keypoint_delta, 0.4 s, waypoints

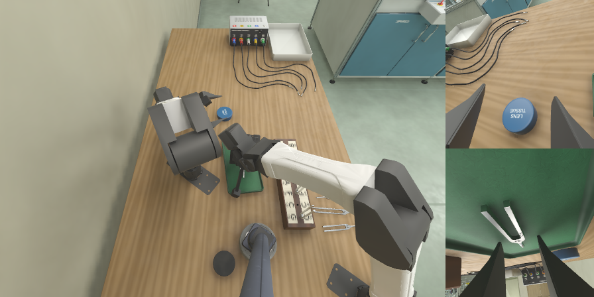R 71 613 334, 6 73 68, -100 0 9, 39. L -5 514 482, 77 35 53, 24 61 -76, 75. Camera 630, 0 85 52, 100 0 0

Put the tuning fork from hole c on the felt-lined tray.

R507449493526495508456483514 L500500500
